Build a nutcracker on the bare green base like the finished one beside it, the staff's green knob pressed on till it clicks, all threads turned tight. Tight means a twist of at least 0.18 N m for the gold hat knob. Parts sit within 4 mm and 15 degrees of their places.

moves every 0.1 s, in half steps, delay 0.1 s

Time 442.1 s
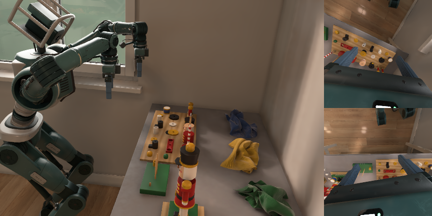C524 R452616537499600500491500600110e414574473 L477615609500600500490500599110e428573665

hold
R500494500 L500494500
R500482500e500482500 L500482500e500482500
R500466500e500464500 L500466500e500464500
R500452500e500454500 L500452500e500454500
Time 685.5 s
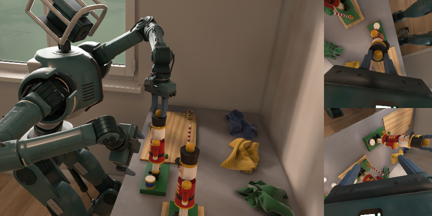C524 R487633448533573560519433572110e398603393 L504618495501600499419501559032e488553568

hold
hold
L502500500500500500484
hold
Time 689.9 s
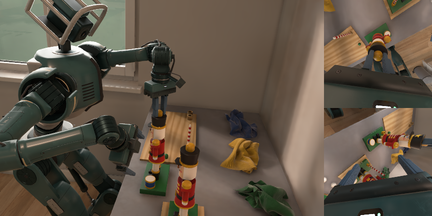C524 R487633448533573560519433572110e398603393 L504618495501600499416500445024e499578569

hold
hold
hold
L500500500500498500512
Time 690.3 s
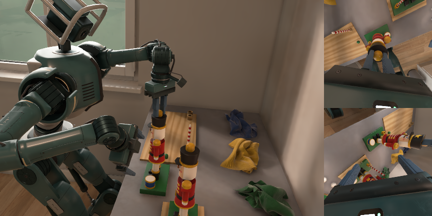C524 R487633448533573560519433572110e398603393 L504618495501600499430500428024e499577569

hold
hold
hold
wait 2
L500500500500454500500
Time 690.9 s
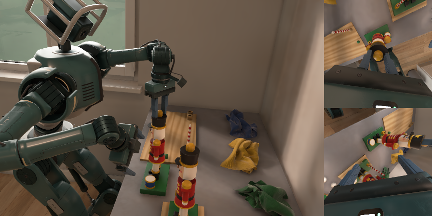C524 R487633448533573560519433572110e398603393 L504618495501600499431500428036e499577569

L500500500500408502500
L500500500500388502500e497488506
L500500500500388502500
L500500500500388500500
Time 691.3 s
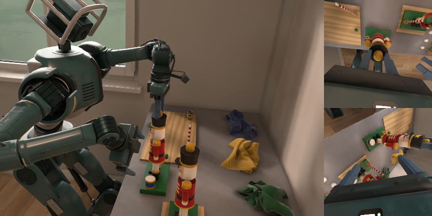C524 R487633448533573560519433572110e398603393 L504618495501600499487499401036e498576569

L502496502500394502500e496486507
L507482507497428504500
L515472515493462505500
L534482533491476506500
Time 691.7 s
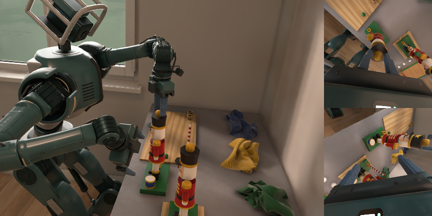C524 R487633448533573560519433572110e398603393 L505615496499600497550498413036e498573572

L555502554488474510500
L567524564486470511500
L566536568486468511494e509536581
L561540571486468511500e502536584
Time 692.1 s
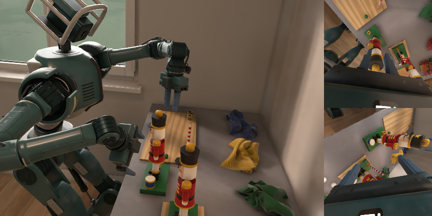C524 R487633448533573560519433572110e398603393 L518619509493599486567494426033e500579587

L555542574486468511500e496536585
L545546580486468509500
L535546582486468509500
L525550582486468511500
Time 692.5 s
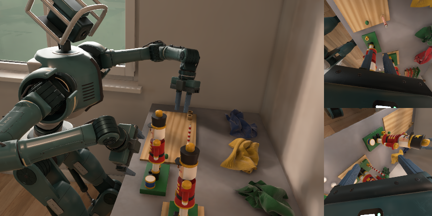C524 R487633448533573560519433571110e398603393 L527628526491596474583493445030e498587606

L519556579486468511500
L522570565486466511500
L527582548486468511500e474546550
L531592527486468511500e482544529
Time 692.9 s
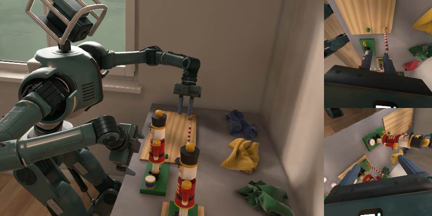C524 R487633448533573560519433572110e398603393 L532643540490592461595496468030e492598621

L533592509486468509500
L529578500488474508500
L523558496491480506500
L513532496
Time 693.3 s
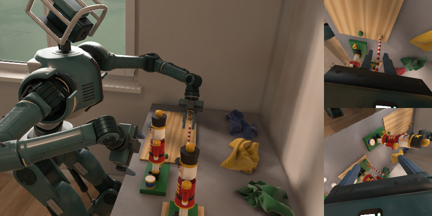C524 R487633448533573560519433572110e398603393 L538659541493587451599500487030e490607622

L504512499498496500500
hold
L500498500
hold
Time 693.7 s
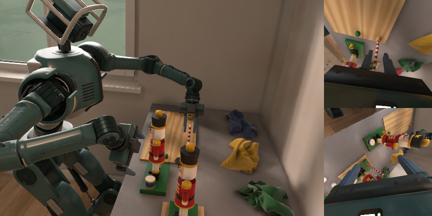C524 R487633448533573560519433572110e398603393 L539661541494587450599500489030e490608622

hold
L497506475
L493514452
L493516444
L495512454
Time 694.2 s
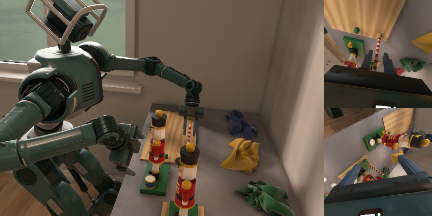C524 R487633448533573560519433572110e398603393 L538663533494587450599500488030e492609617

L497508473e510494482
Le503494494
L500498500500500500500
L498500502500500502470
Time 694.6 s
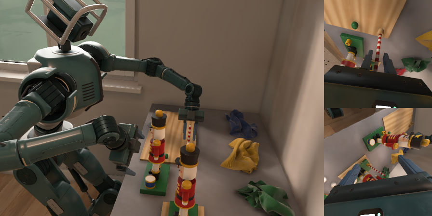C524 R487633448533573560519433572110e398603393 L537664529494587450599500489030e494608615

hold
hold
hold
hold
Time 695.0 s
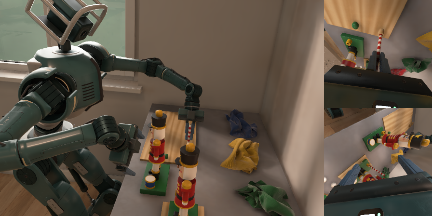C524 R487633448533573560519433572110e398603393 L537664529494587450599501489010e494609615

L500500500
hold
hold
L500478500
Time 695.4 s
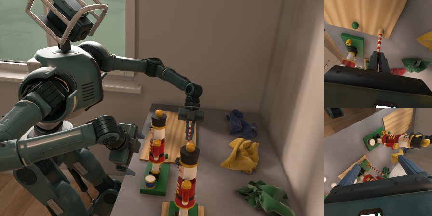C524 R487633448533573560519433572110e398603393 L537664530494587450599501489008e494609615

L500454500
L496444497
L487448493
L461462482
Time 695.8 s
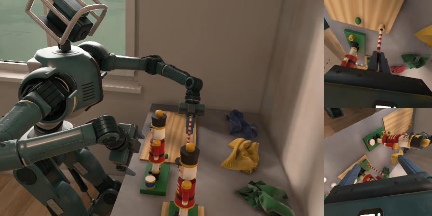C524 R487633448533573560519433572110e398603393 L537655529494587450599501489008e494606615

L435474469
L414486459e499486506
L407494455e502484500
L403500454e503494496
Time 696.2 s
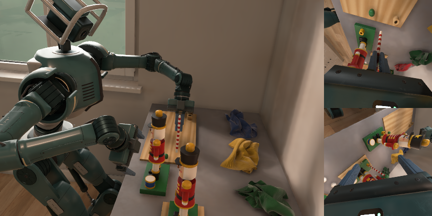C524 R487633448533573560519433572110e398603393 L520650521494587450599500489008e494602617

L407506457500500502500e504504491
L423510465e507502483
L444514475
L470510486
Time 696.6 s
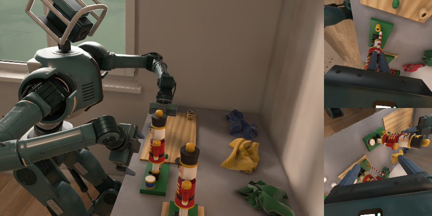C524 R487633448533573560519433571110e398604393 L503652513494587450599501489008e495602615

hold
hold
hold
hold
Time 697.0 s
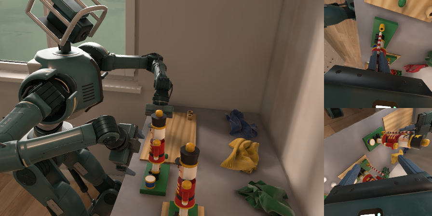C524 R487633448533573560519433572110e398604393 L502652513493586450599501489008e495602614

L501506504
L503510507
L503512507498500498500
L501512506
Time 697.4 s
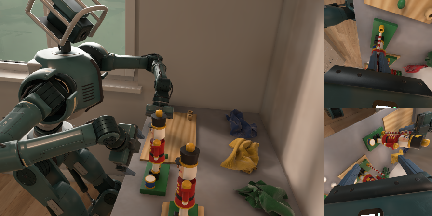C524 R487633448533573560519433572110e398604393 L502653513494586450599501489008e495603615

L499516504
L500518502
L500520500
L500520500
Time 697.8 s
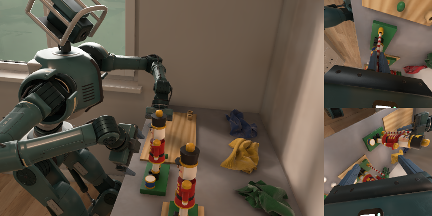C524 R487633448533573560519433572110e398604393 L502657514494586450599500489008e494605616

L500524500
L500524500
L500516500
hold
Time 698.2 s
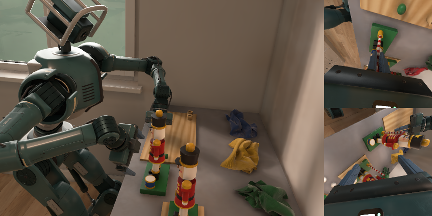C524 R487633448533573560519433572110e398604393 L502662514494586450599500489008e494608616

hold
hold
L500500500500500500514
hold
hold
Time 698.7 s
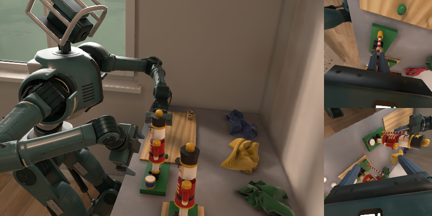C524 R487633448533573560519433572110e398604393 L502662514494586450599500489012e494608616

hold
hold
hold
hold
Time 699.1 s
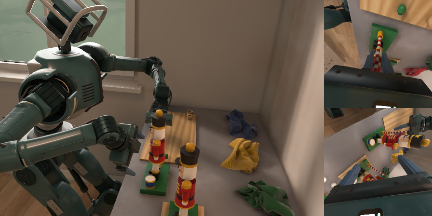C524 R487633448533573560519433572110e398604393 L502662514494586450599500489022e494608616

hold
L508504520506500499500
L516514542515500499500
L530532557523500496500
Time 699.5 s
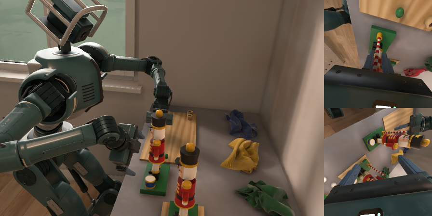C524 R487633448533573560519433572110e398604393 L504663518495589454599500489022e493607617

L537548558529500496500
L540562555531500496500e507494485
L535566548531500498518
L525558538525500497500
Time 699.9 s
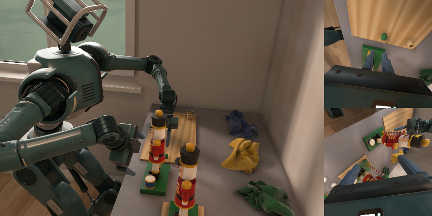C524 R487633448533573560519433572110e398604393 L511673529497596471599500489022e493606616

L515544525519500498500
L507522514511500498500
hold
hold
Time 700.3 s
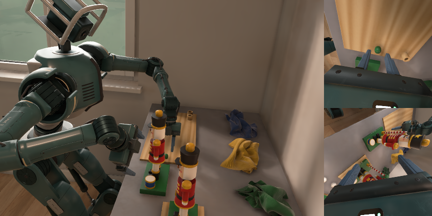C524 R487633448533573560519433572110e398603393 L514681534498599483599500489040e495607613

hold
L500500498
L500504498
L498518498
L499532496
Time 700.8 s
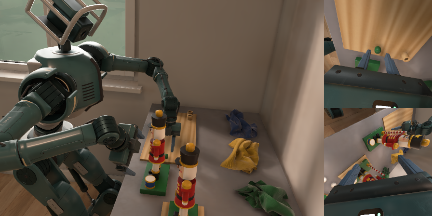C524 R487633448533573560519433572110e398603393 L514682533498598483599500489040e495608612

L499536496
L501530496
L498516498
L498506500
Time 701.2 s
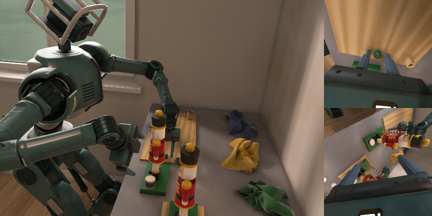C524 R487633448533573560519433572110e398603393 L514688532498598483599500488040e495611611

hold
L500500500500500502473
hold
hold
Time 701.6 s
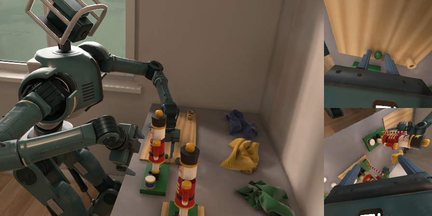C524 R487633448533573560519433572110e398603393 L513689532497598483599501489030e495612611

hold
hold
hold
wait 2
L500472500
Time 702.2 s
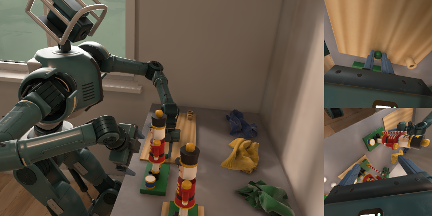C524 R487633448533573560519433572110e398603393 L513689532497598483599501489021e495612611

L498440498
L496412491e507450504
L493398486
L488390479
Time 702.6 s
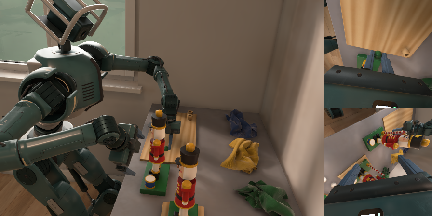C524 R487633448533573560519433572110e398603393 L513672531498598482599500489021e496603612

L483394474
L481396470
L480396466
L474404456500500500500e509444463
